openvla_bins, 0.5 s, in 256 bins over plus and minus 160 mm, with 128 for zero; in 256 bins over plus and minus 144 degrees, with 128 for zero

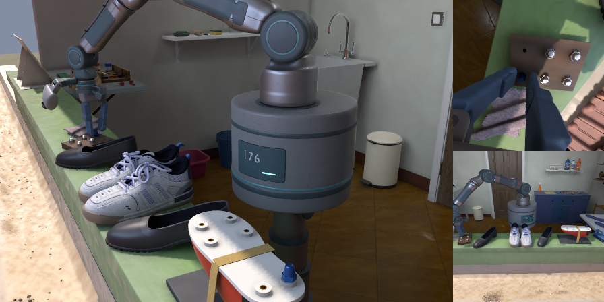R -456 -69 1524, 2 95 32, -81 21 -55, 23. Base. Camera 470, -1 -95 -33

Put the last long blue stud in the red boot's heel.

130 135 132 128 128 128 49 128 128 128
